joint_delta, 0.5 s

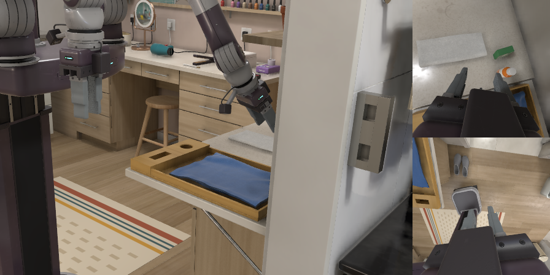R joints 17 8 20 123 0 29 -17, 337 -274 1054, -1 0 -100, 0 -100 0, 30. L joints -14 41 40 65 -65 36 120, 578 185 942, 37 46 -81, 78 -62 0, 62. Torso joints 795. Base. Camera 897 -1008 1311, -36 87 -32, 92 40 4

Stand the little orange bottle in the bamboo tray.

R500499500501500500500500 L474593433420509486401500 B500500500
